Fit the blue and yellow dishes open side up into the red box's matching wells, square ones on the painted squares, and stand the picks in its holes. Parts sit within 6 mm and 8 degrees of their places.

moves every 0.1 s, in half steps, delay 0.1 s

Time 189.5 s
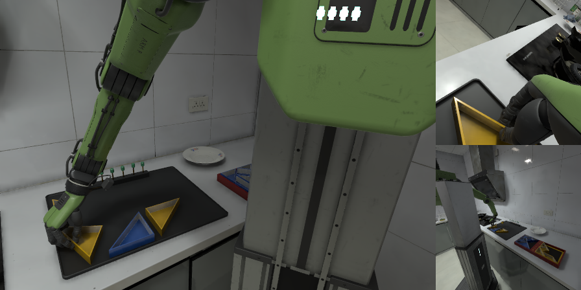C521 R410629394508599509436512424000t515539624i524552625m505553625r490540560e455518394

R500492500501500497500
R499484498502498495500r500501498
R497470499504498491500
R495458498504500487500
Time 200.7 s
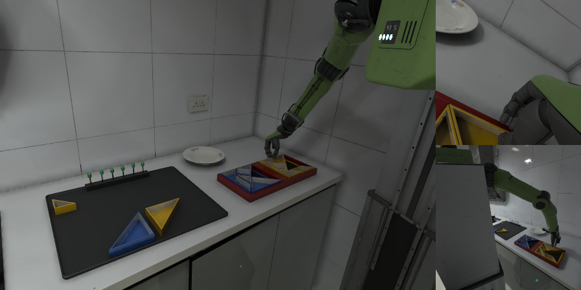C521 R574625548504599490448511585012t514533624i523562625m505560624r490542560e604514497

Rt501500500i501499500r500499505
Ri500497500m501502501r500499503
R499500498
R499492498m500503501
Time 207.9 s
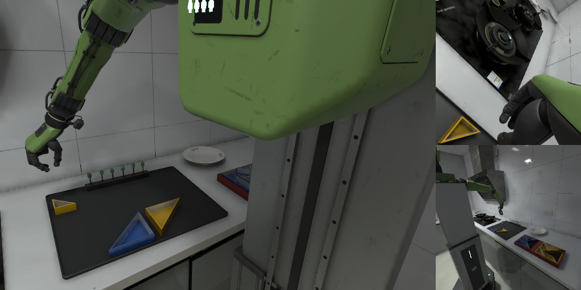C521 R378595438498594533419518443013t515533624i524561626m507561626r490541566e440492413

R496504497
R499516498e500516500
R502532499e500532500
R501548502e503546501
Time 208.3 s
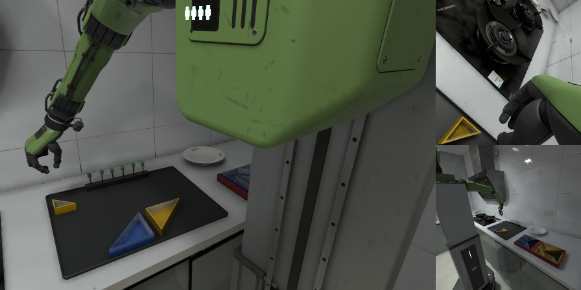C521 R378598437498594533419518443013t515533624i524561626m507561626r490541566e441496413

R498558501e507554501
R497556499e505552502
R496550500e502548499
R496548502e500546500
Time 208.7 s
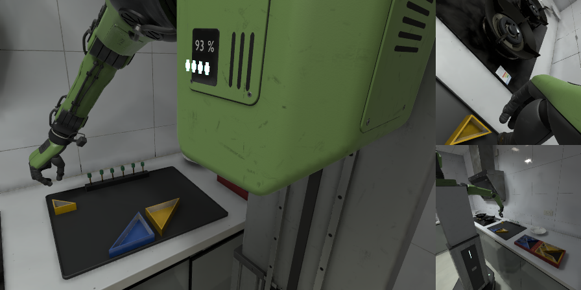C521 R378608437497594533419517444013t515533624i524561626m507561626r490541566e441504413

R498548501e500546500
R498540501e495540498
R498524501e492524497
hold
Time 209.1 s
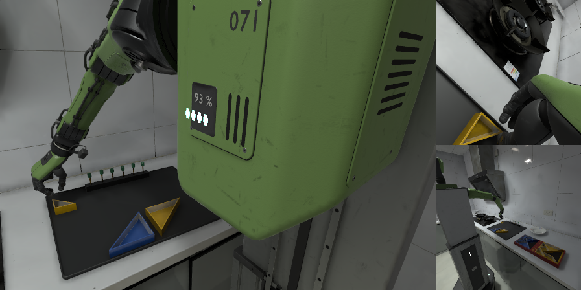C521 R378617437498594533419518443013t515533624i524561626m507561626r490541566e440515413

hold
hold
R502500499
hold
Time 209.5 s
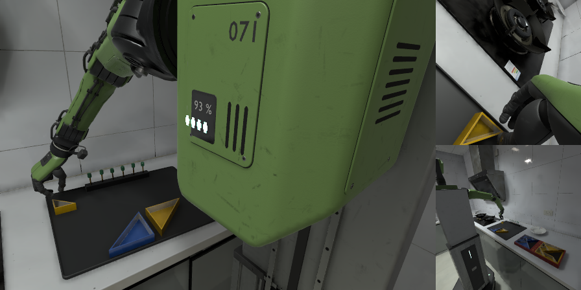C521 R378617437498594533419518443013t515533624i524561626m507561626r490541566e440515413

R498504496501500502500
R496514493501500506500
R494520487501498511500
R493524486502498513500
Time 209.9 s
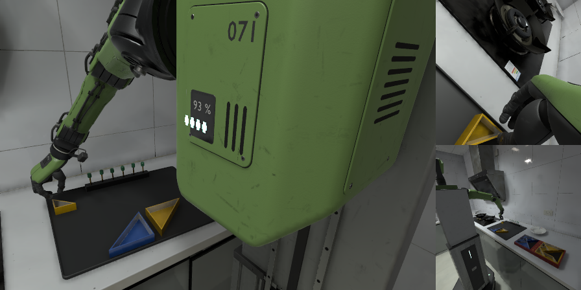C521 R377619436495594533419516444013t515533624i524561626m507561626r490541566e441516413

R495526489502500513500
R499530494502500513500
R501530497500500513500
R502532499499500512500
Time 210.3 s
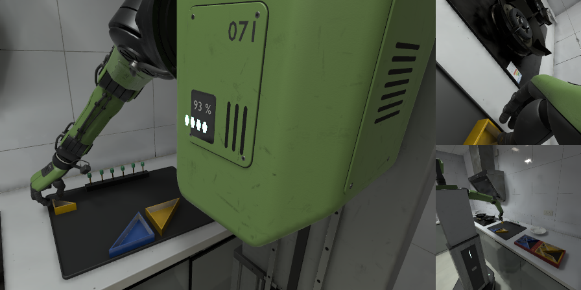C521 R376625435485593534418508443013t515533624i524561626m507561626r490541566e447526413

R502528499499500512500
R500524500500500509500
R500514500
hold
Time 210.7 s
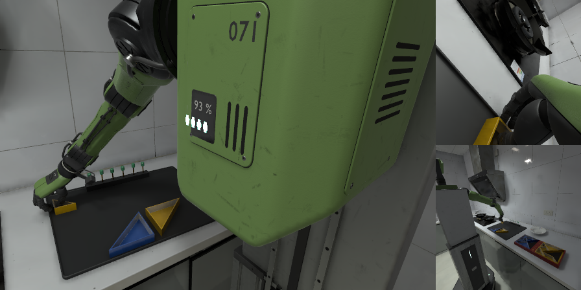C521 R376630435480592534418503443011t515533624i523558625m507561626r490541566e450533411

Ri501504501
hold
R500502500i501505501
Rt500505500i501498501m500494500
hold
Rt500505500i500497501m500494500
Rt500504500i500495500m500494499
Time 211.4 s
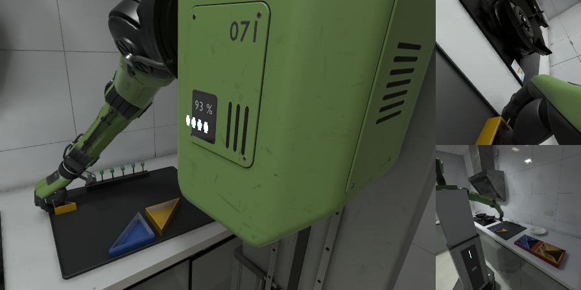C521 R376630435479592534418502443005t515536624i524556625m507557626r490541566e450533411

Rt500504500i500495500
Rt500503499i499498499m500498499
Rt501509497i499498498m499498498r500500498
Rt502513495i499497498m499496497r500500497
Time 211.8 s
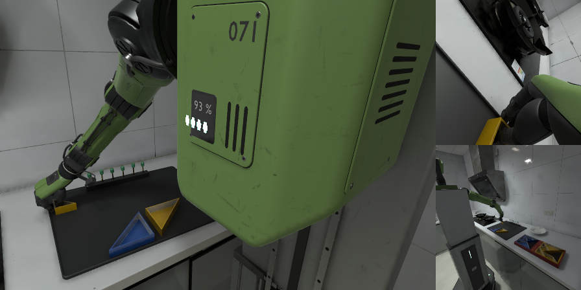C521 R376630434480592534418503443000t515538625i524553626m507553626r490541566e450533411

Rt501511496i499496498
Rt501511496i499494498m500494497r500500497
Rr500500497
hold
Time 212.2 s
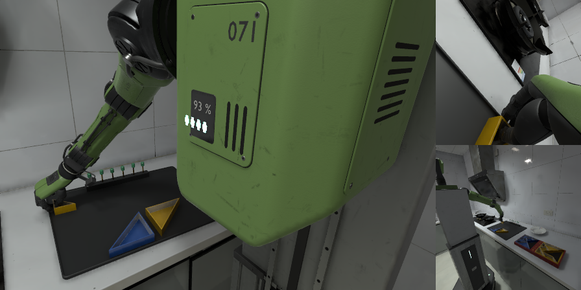C521 R376630435480592534418503443000t515540624i524554625m506554625r490541563e450533411

Ri498494498m499494498r500500497
R500496500
R500484500e500486500
R499468498r500501498e500468500
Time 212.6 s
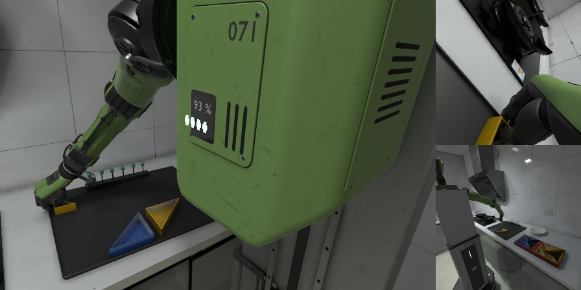C521 R376630435480592534418503443000t515539624i524553625m506553625r490541559e450532411

R501452497e498452501
R504442498e496442504
R502444499r500501499e497444504
R502448499e498450501
